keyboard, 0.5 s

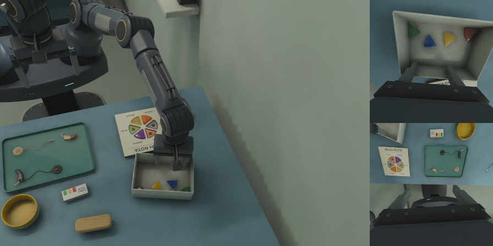R -272 597 526, 0 100 0, -90 0 -44, 110. L 51 845 430, 0 100 0, -100 0 1, 75. Camera 888, 9 82 56, 99 -11 0

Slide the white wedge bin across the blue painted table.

L> a14 w19 q7
